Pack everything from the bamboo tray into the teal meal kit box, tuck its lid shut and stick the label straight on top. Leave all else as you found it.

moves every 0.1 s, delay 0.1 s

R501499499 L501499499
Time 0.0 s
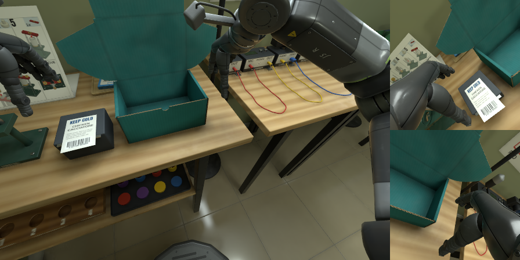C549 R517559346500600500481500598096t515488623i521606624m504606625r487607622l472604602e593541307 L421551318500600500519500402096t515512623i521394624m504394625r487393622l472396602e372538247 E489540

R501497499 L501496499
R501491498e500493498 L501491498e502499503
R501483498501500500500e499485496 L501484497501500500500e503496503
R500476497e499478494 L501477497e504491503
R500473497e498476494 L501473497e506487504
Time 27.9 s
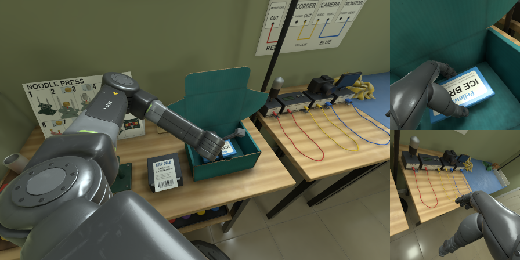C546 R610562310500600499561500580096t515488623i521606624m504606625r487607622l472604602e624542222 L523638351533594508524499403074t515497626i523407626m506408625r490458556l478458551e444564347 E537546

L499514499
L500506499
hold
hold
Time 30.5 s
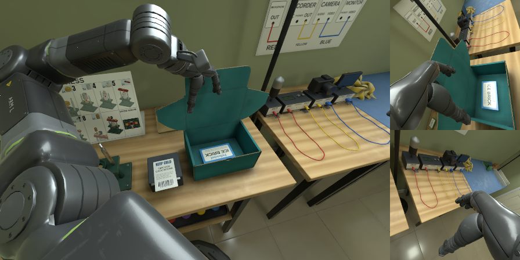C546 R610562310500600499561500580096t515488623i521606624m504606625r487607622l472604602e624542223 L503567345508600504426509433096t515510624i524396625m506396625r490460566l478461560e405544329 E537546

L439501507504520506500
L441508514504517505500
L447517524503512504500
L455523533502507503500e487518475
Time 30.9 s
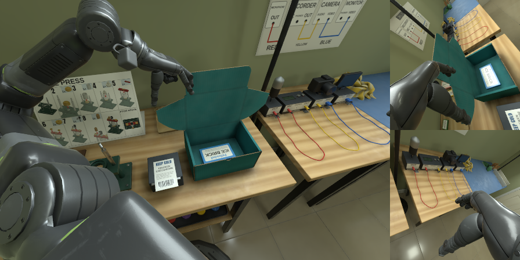C546 R610562310500600499561500580096t515488623i521606624m504606625r487607622l472604602e625542223 L480567348503600509410507457096t515510624i524396625m506396625r490460566l478461560e390556313 E537546

L465528541502502503500
L473531546502499503500
L481534548501496502500
L486536549501494502500
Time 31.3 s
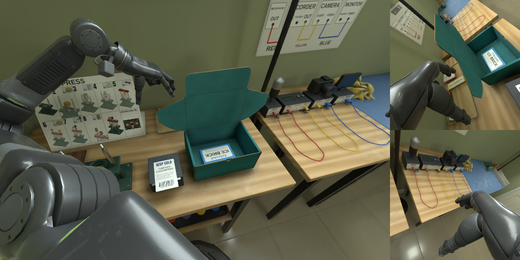C546 R610562310500600499561500580096t515488623i521606624m504606625r487607622l472604602e625542223 L465578362501599511408505462096t515510624i524396625m506396625r490460566l478461560e387561306 E537546

L490537548501493501500
L493538548502493501500
L496539547502493501500
L499541546502494502500
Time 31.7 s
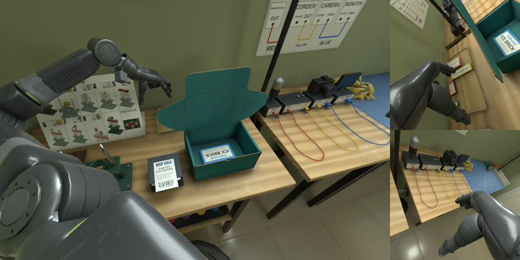C546 R610563310500600499561500580096t515488623i521606624m504606625r487607622l472604602e625542223 L460592381499599511411504455096t515510624i524396625m506396625r490460566l478461560e388558310 E537546

L501543543502495502500
L502545541502497502500
L503548538502499502500
L505549535502501502500
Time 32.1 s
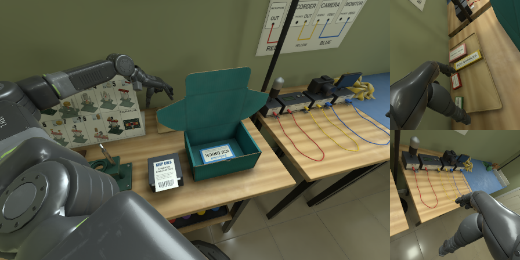C546 R610562310500600499561500580096t515488623i521606624m504606625r487607622l472604602e625542222 L459609398496599512414502449096t515510624i524396625m506396625r490460566l478461560e395554319 E537546

L506547531503502503500
L506542526503503503500e531500529
L506531518502503502500
L505519511501503501500
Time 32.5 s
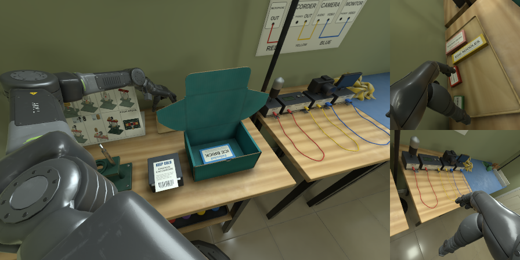C546 R610563310500600499561500580096t515488623i521606624m504606625r487607622l472604602e625542222 L460627411492599514413500451096t515510624i524396625m506396625r490460566l478461560e406553330 E537546

L503508504
hold
L501499499501500500500
hold
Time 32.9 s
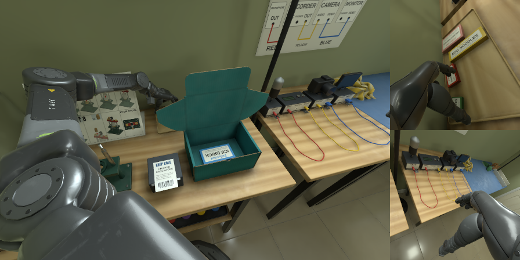C546 R610562310500600499561500580096t515488623i521606624m504606625r487607622l472604602e625542222 L461633414492599515411500454096t515510624i524396625m506396625r490460566l478461560e411554334 E537546

hold
B501500495
L500498498 B504501482
B507502464
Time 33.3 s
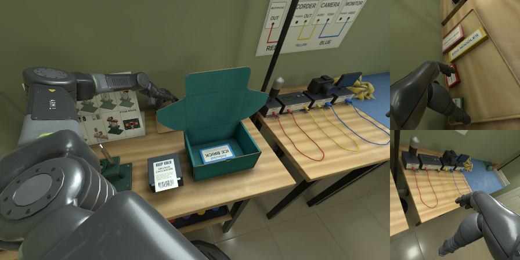C546 R610562310500600499561500580096t515488623i521606624m504606625r487607622l472604602e625542222 L461633414492598515411500454096t515510624i524396625m506396625r490460566l478461560e411554334 E537546

B511502449
B513502439
B513502437
B512502441
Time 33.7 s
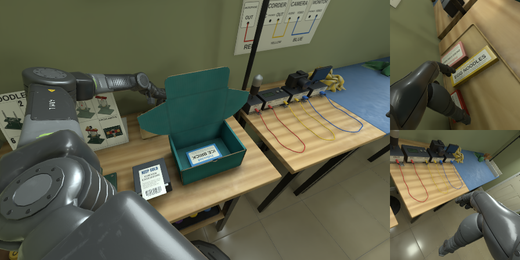C546 R610562310500600499561500580096t515488623i521606624m504606625r487607622l472604602e625542222 L461633414492598515411500454096t515510624i524396625m506396625r490460566l478461560e411554334 E537546

B510502453
B507502469
hold
hold
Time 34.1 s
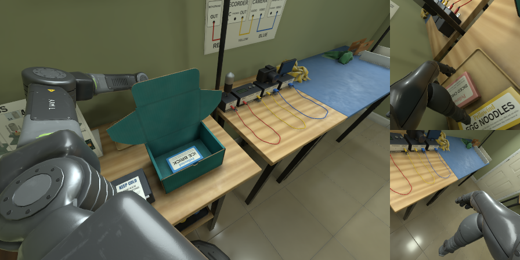C546 R610563310500600499561501580096t515488623i521606624m504606625r487607622l472604602e624542222 L461633414492598515411500454096t515510624i524396625m506396625r490460566l478461560e410554333 E537546

hold
hold
hold
L499503509t500499500i500501500m500502500
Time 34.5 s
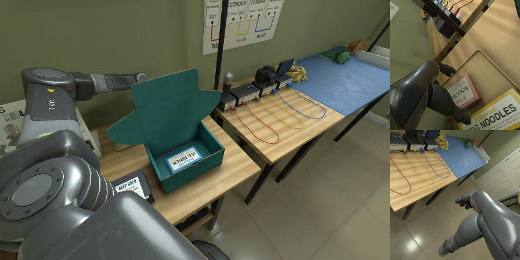C546 R610562310500600500561500580096t515488623i521606624m504606625r487607622l472604602e625542222 L461633414492598515411500454096t515510624i524396625m506396625r490460566l478461560e411554334 E537546

L495507519i500502500
L493510525i500501500
L494511525
L496514520
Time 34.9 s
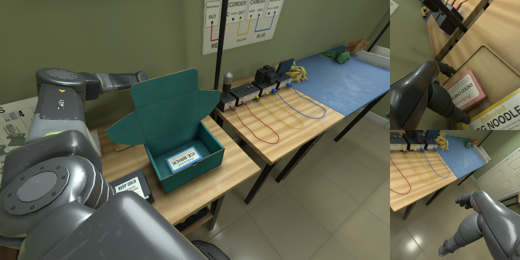C546 R610563310500600499561500580096t515488623i521606624m504606625r487607622l472604602e625542222 L459635420492599515411500454096t515509624i524398625m506397625r490460566l478461560e416557337 E537546

L497516513
L498516505
L499512501
L500506499
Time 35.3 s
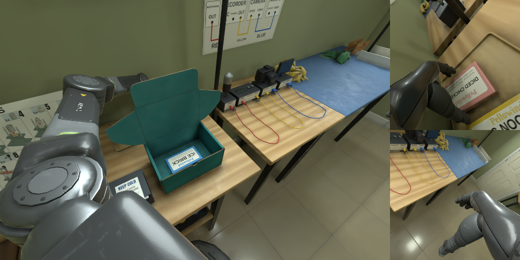C546 R610563310500600499561500580096t515488623i521606624m504606625r487607622l472604602e625542222 L458642426492599515411500454096t515509624i524397625m506398625r490460566l478461560e424563341 E537546

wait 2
R500499498
hold
Lt500492500i500507500m500506500
Lt500486500i500513500m500512500
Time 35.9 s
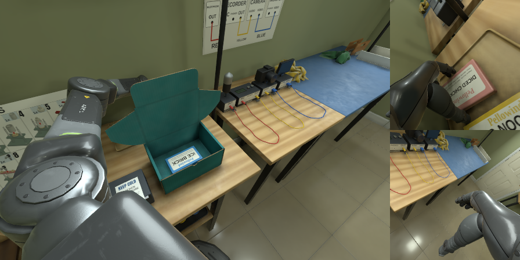C546 R610562310500600499561500580096t515488623i521606624m504606625r487607622l472604602e625542222 L458644426492598515411500454096t515509624i524398625m506398625r490460566l478461560e425564341 E537546

Lt500487500i500512500m500513500e499505499
Lt500495501i500501500m500502500
L500499498t501486501i500504501m500503500r500500498l501499498
Lt501474500i499510501m500509500r500500497
